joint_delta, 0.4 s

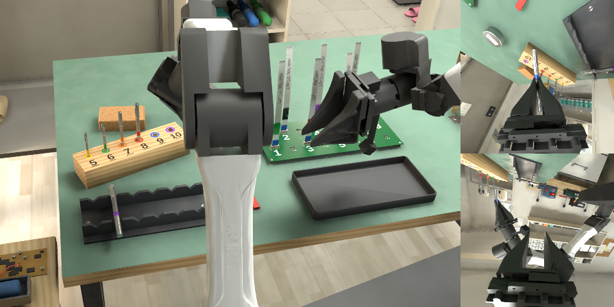R joints 22 11 131 -34 28 -22, 392 -11 169, 8 99 -15, -99 7 -10, 29. L joints 19 29 81 37 108 61, 553 151 146, 59 13 -79, -62 70 -35, 7. Camera -244 478 721, 71 -37 -60, -43 -90 5

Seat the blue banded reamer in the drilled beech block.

R500500500500499500500 L520638415310687257493
